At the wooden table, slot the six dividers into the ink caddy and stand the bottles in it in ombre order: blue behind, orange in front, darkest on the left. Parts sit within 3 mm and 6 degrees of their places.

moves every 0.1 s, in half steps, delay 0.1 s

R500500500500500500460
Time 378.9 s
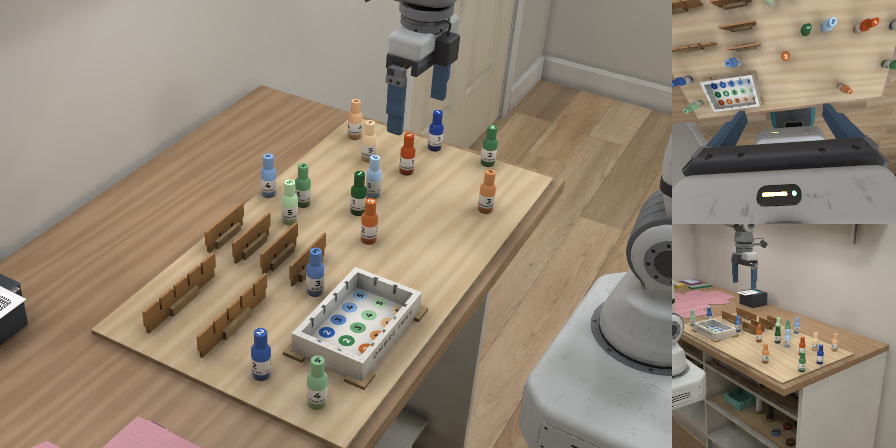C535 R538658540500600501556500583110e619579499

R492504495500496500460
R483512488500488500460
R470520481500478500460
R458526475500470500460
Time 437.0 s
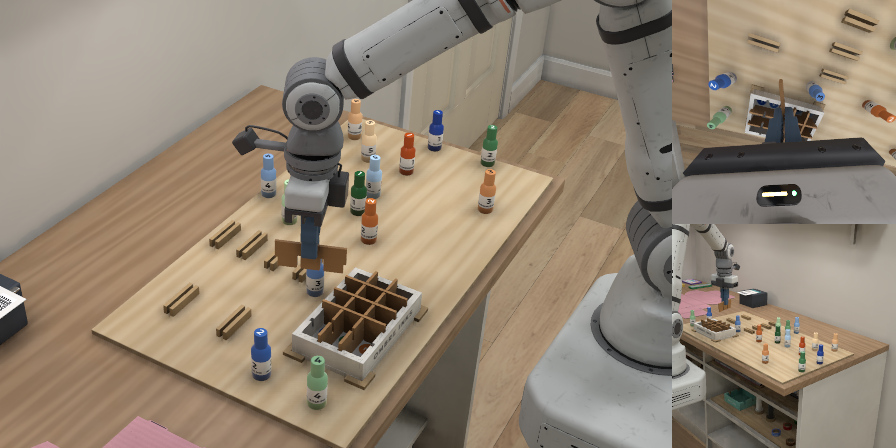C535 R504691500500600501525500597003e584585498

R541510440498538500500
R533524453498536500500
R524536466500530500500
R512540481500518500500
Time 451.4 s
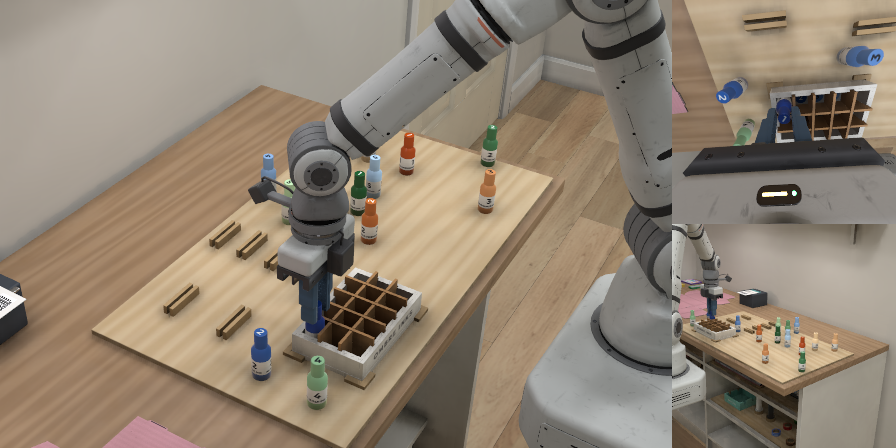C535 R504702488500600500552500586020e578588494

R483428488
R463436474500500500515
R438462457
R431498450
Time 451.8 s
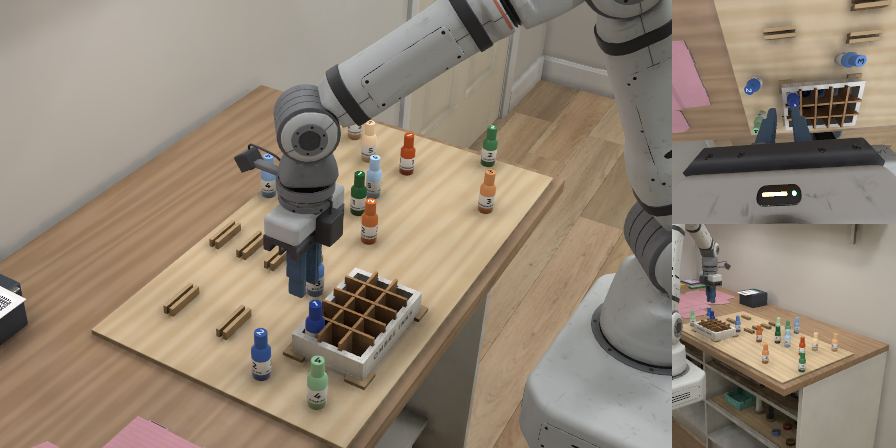C535 R496689483499600500552500586022e578588493

R438530457
R459544471
R479542486
R494530495
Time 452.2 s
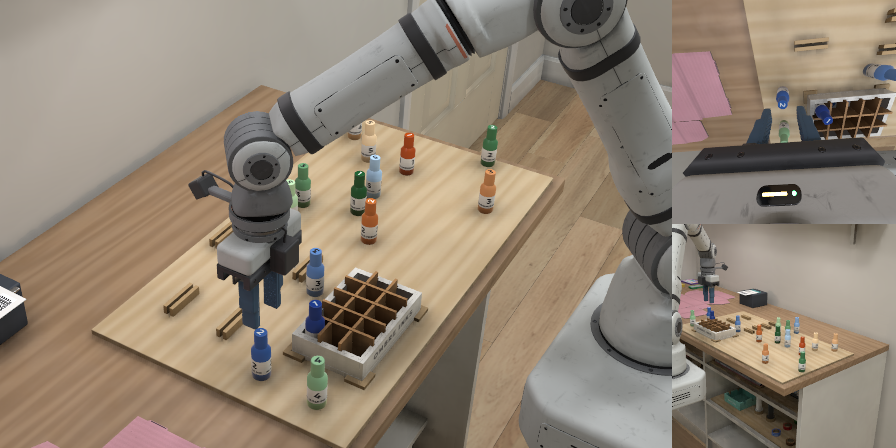C535 R486697476500600501552500586035e567595489

hold
hold
hold
hold
hold
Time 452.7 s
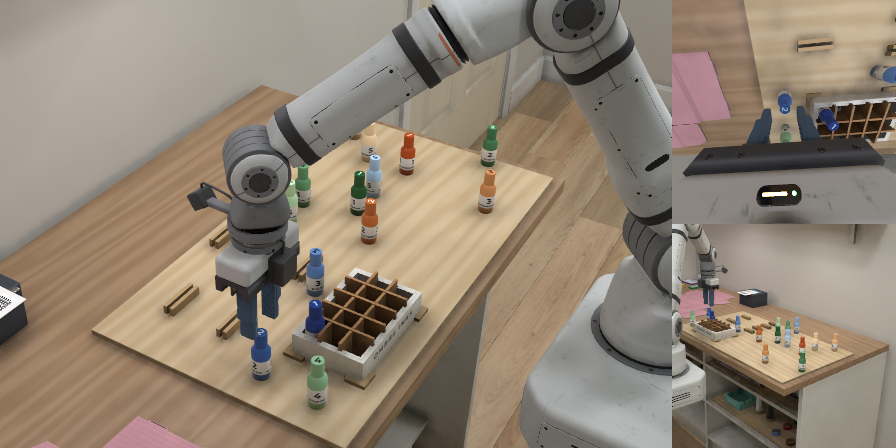C535 R486699476500600500552500586035e567595489

R500516502
R500532502
R500538502
R500530500
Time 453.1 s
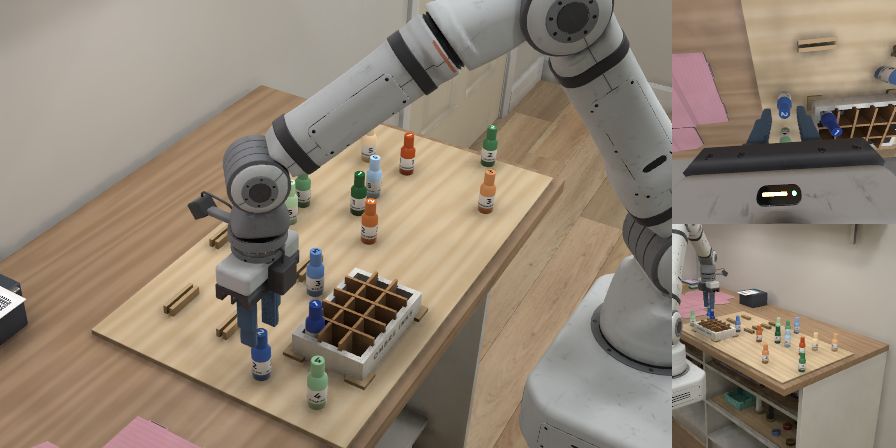C535 R486704477500600500552500586035e564596489

R502516500
R502506500
hold
R500500500500500500464
hold
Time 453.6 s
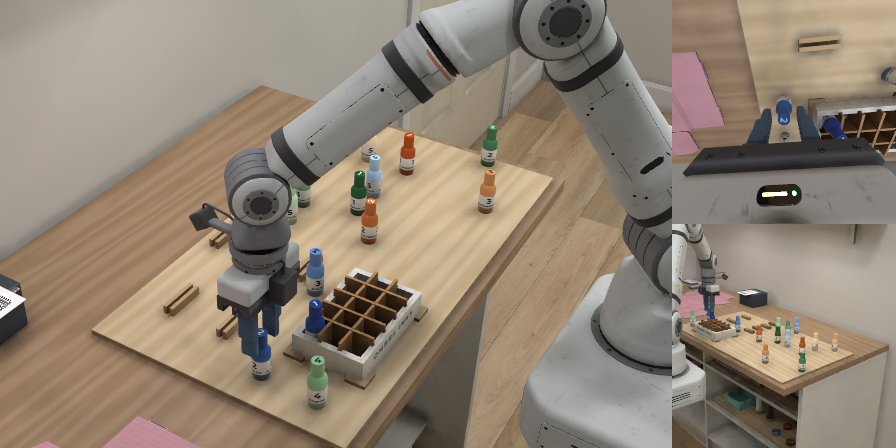C535 R486706477500600500552500586035e563597489

hold
hold
hold
hold
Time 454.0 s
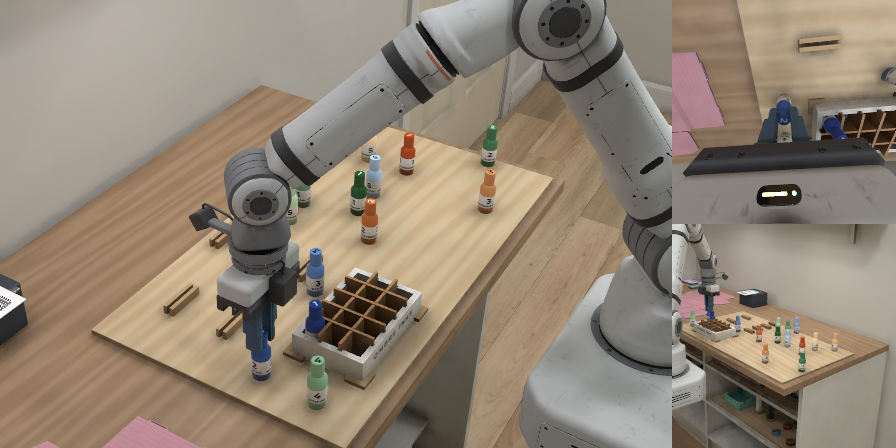C535 R486706477500600500552500586016e563597489

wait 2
R500478500
R500452500
R500424500
R504408502
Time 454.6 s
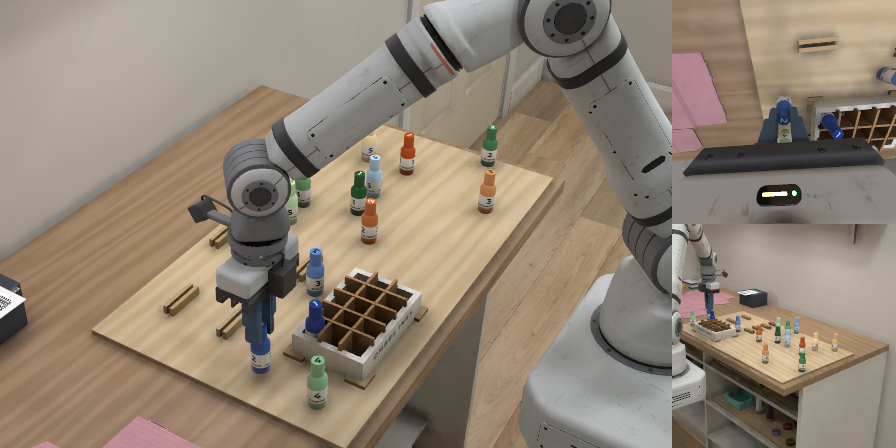C535 R486700477499600500552500586016e567594489

R518410516
R537422532
R559452553
R573478564
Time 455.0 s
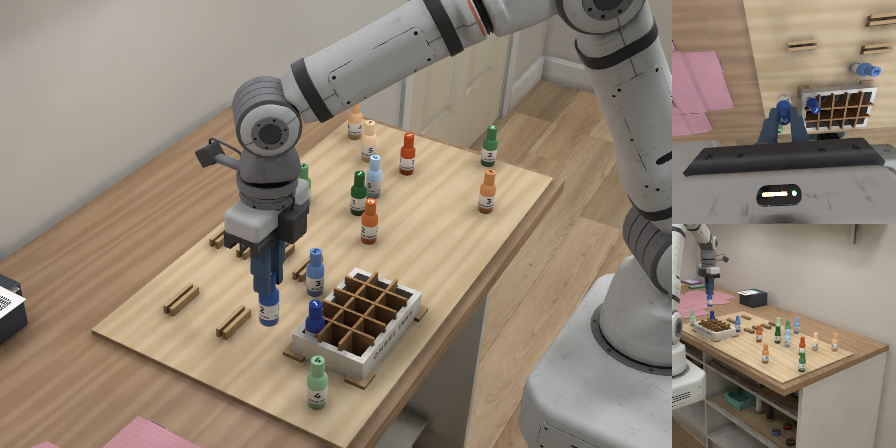C535 R492682482499600500552500586016e580588493

R573498564
R563510553
R539534534
R518554516
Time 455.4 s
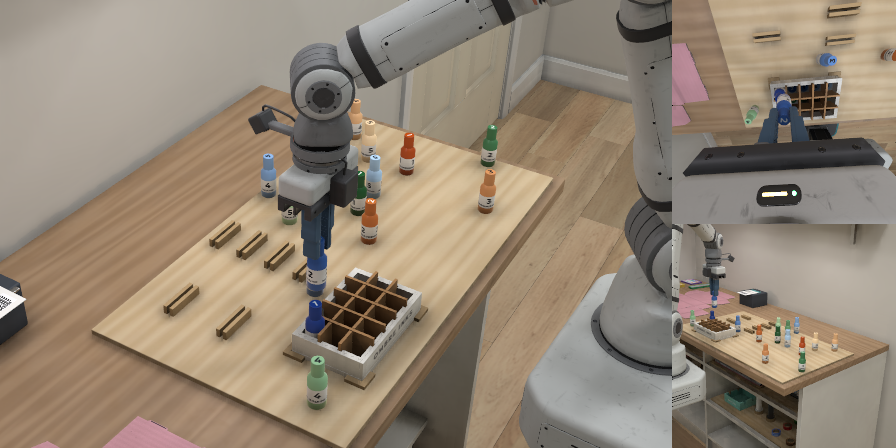C535 R506682494499600500552500586016e590584497

R506554505
R502540502
R500522500
hold
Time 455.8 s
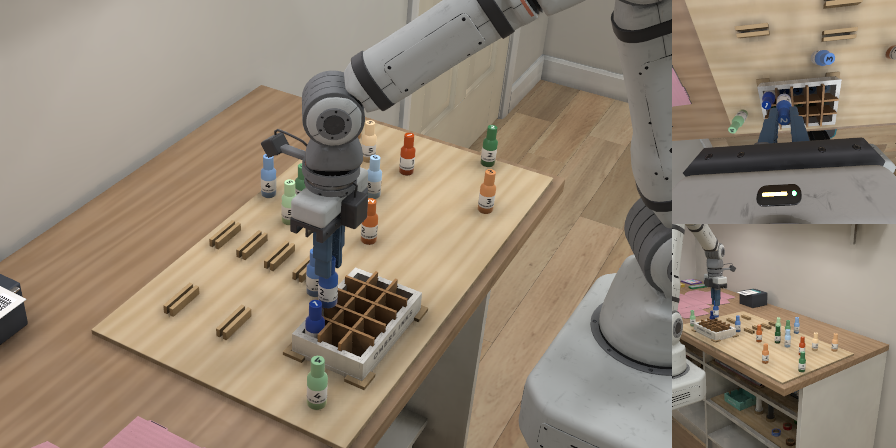C535 R508693495500600500552500586016e586585497

hold
R502498500
hold
hold
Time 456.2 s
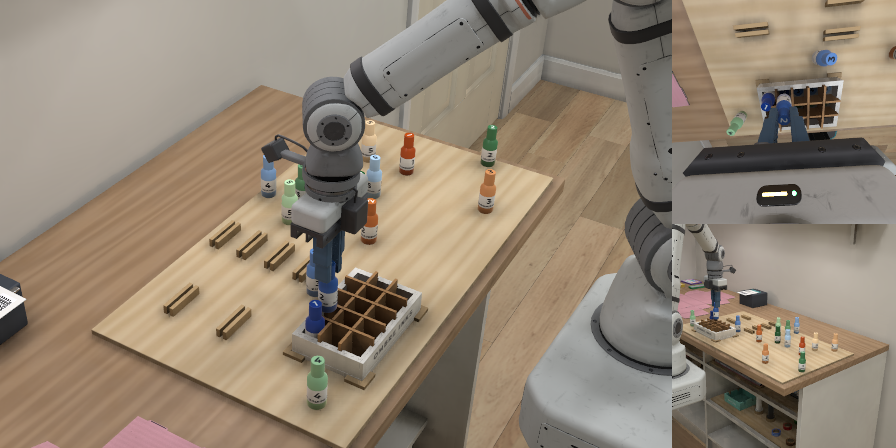C535 R508693495500600500552500586016e586585497

hold
R500508500
R502516500
R502520500
R500522500
R500528500
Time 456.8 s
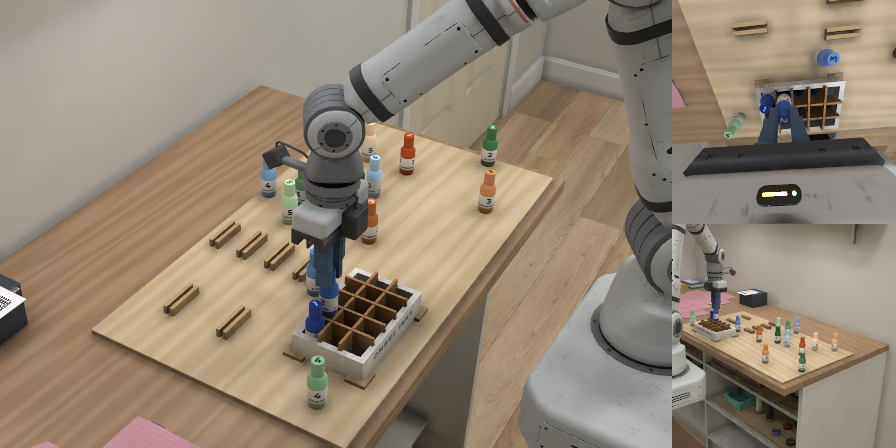C535 R508696495500600500552500586016e584586497

R500534500
R500532500
R500526500
R500514500
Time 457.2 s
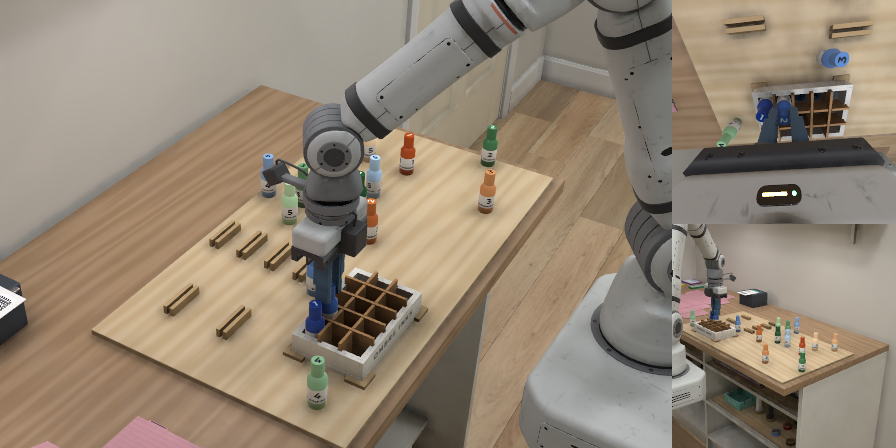C535 R508703495500600500552500586016e580587497

hold
hold
R502500500500500500515
R502500500500500500505
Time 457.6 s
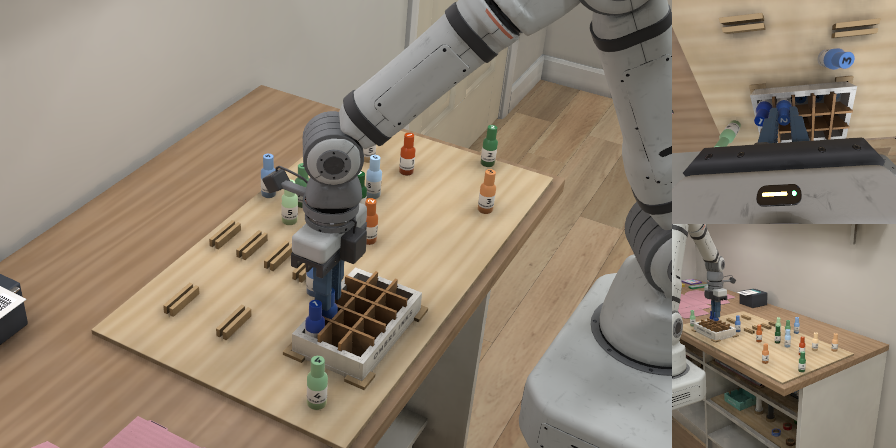C535 R508705495500600500552500586016e580587497

hold
hold
R500496500
R500476500
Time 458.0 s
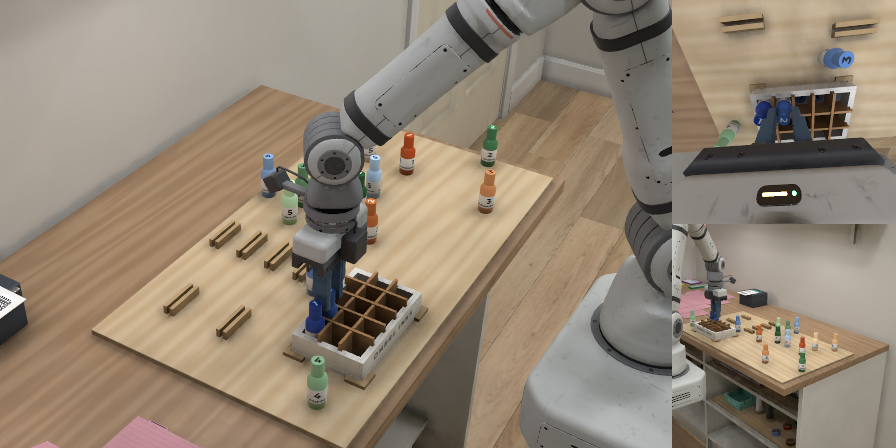C535 R508704495500600500552500586021e580587497

R498454502
R496436516
R494430538500500500515
R488450569
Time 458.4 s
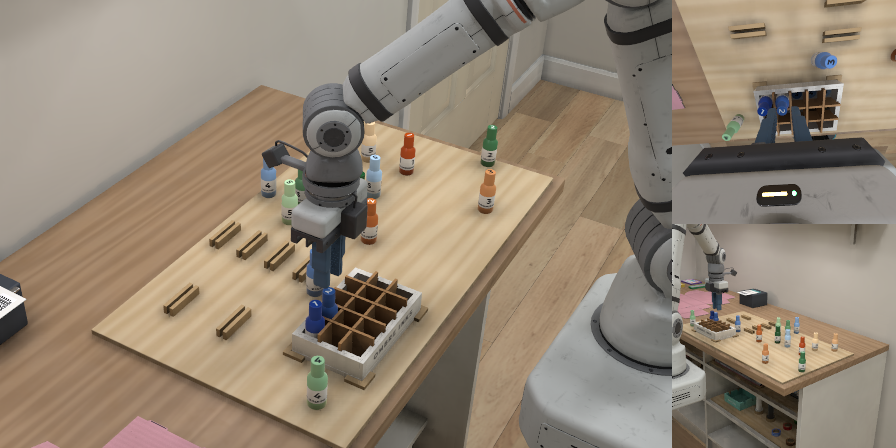C535 R507692499499600500552500586021e587585498

R484480591
R482516589
R486540573
R493548542
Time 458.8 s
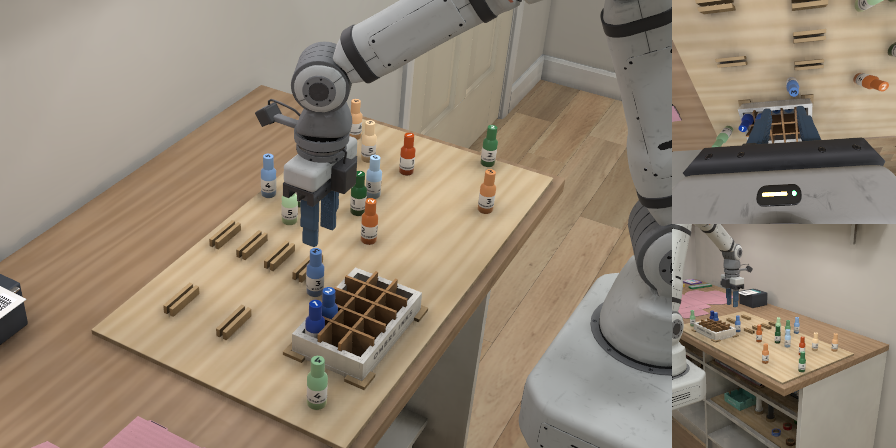C535 R504695518500600500552500586036e582586504

R498540518
R500522504
R500508500
hold
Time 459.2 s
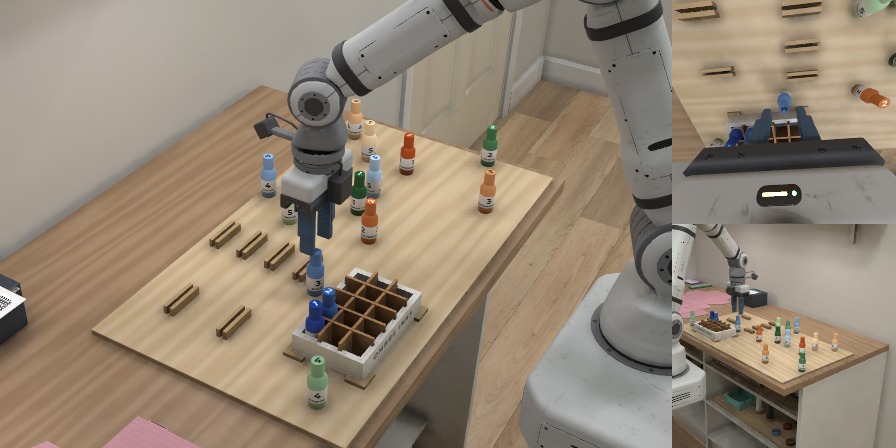C535 R504699519500600500552500586036e579588505

hold
hold
R500516502
R500532502
R500536502
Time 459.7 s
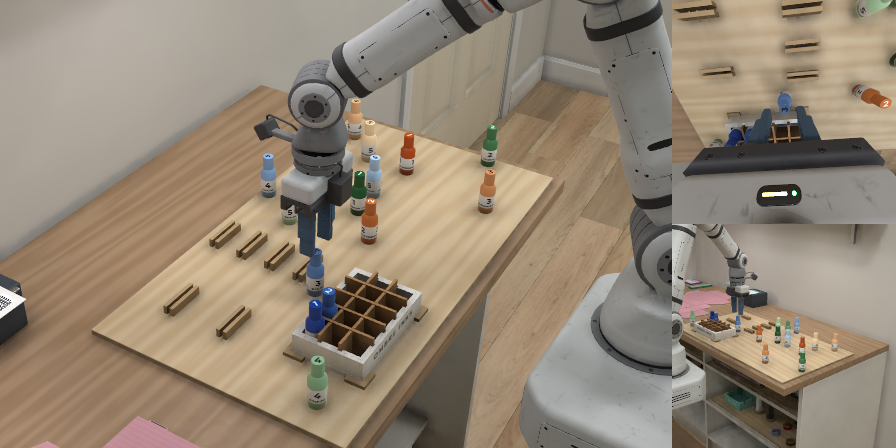C535 R504701519500600500552500586036e577589506

R500530500
R500518500
hold
hold
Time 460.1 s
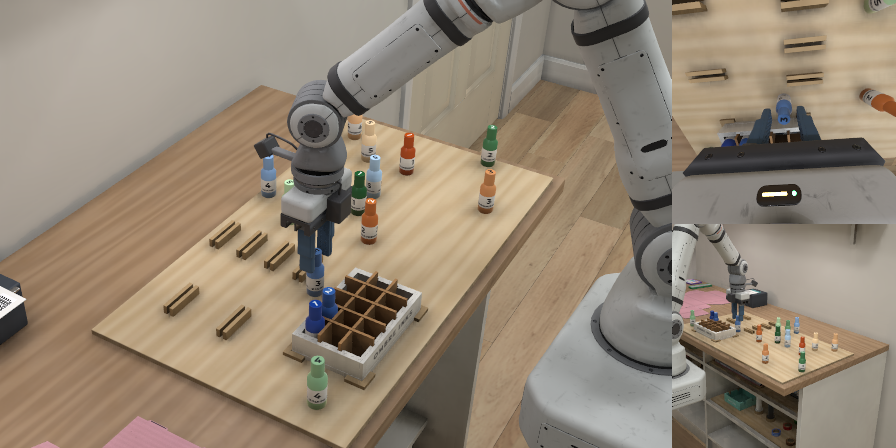C535 R503707520500600500552500586036e575590506

R500498500500500500464
hold
hold
hold
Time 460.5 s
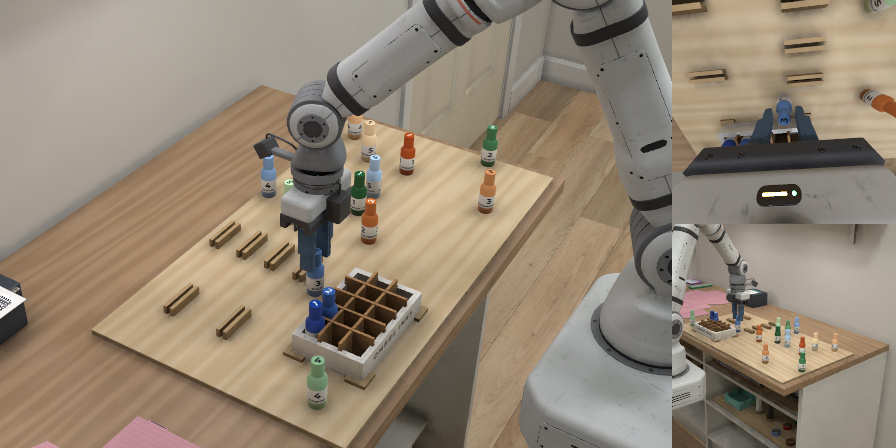C535 R503707520500600500552500586022e575590506

hold
hold
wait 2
R500480498
R502458496
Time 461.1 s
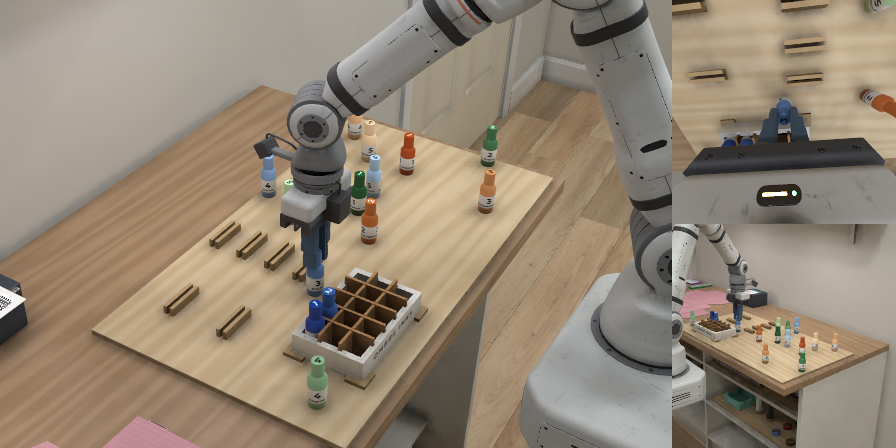C535 R504706520500600500552500586016e576590506

R507432489
R511422477
R519436458
R528460443
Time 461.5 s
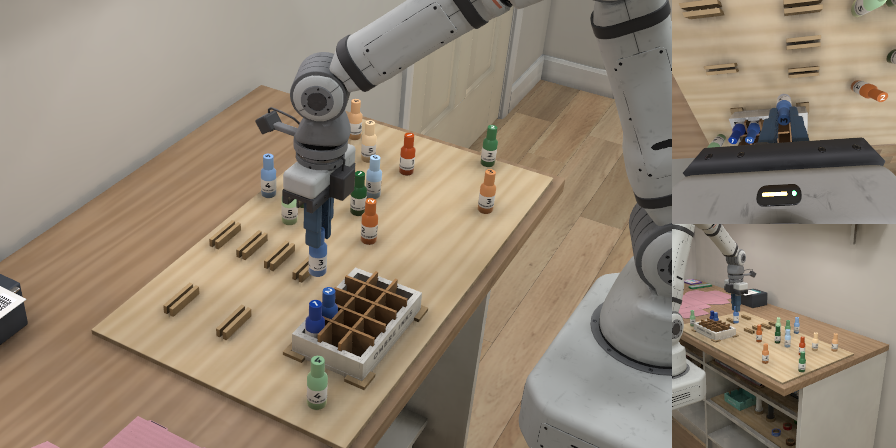C535 R505692516499600501552500586016e586585503

R531486437
R528506443
R516522464
R508526483
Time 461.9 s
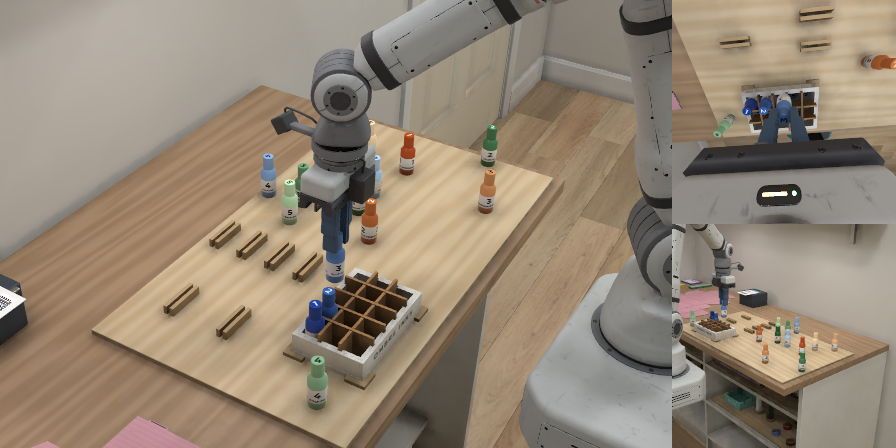C535 R511690503500600501552500586016e590583499

R503518494
hold
hold
hold
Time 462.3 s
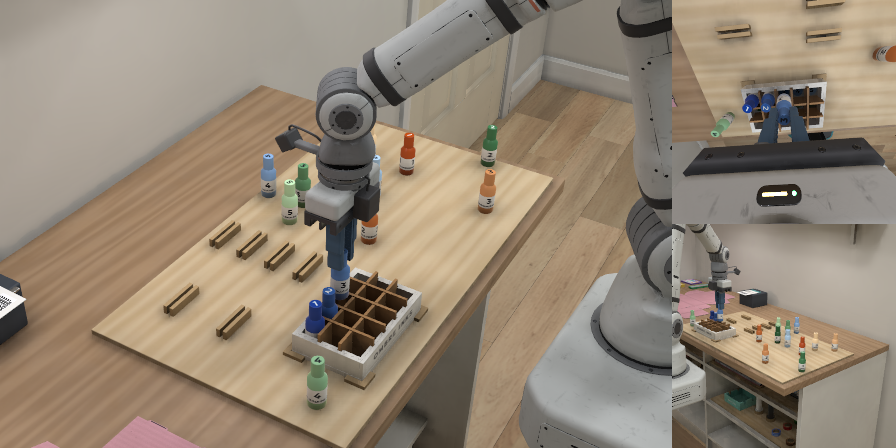C535 R512693502500600500552500586016e589584499

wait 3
R500508500
R500516498
R500520498
R502522500
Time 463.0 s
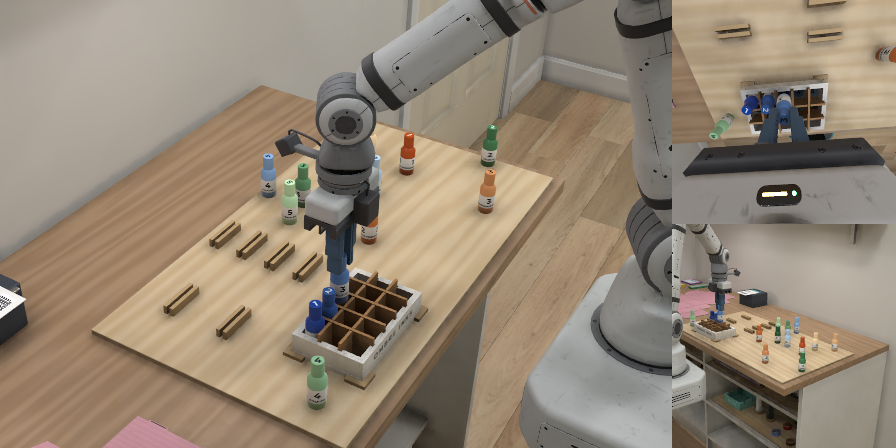C535 R512696502500600500552500586016e588584499

R502530500
R500536500
R498532500
R500524500
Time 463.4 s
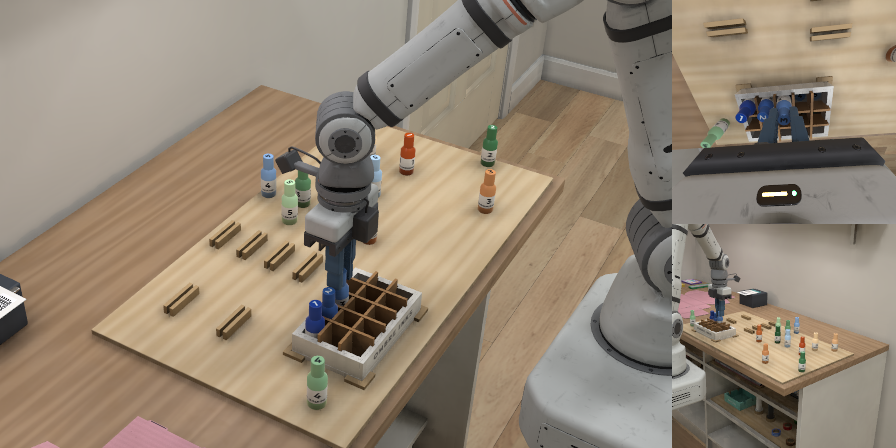C535 R511703502500600500552500586016e584586499

R502512500
R502504500
hold
hold
R500500500500500500514
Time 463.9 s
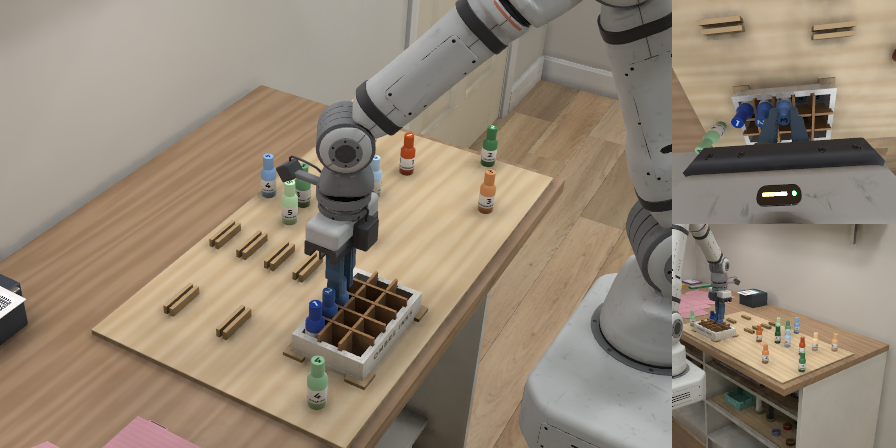C535 R512705502500600500552500586016e583586499

R500500500500500500505
hold
hold
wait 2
R500488500
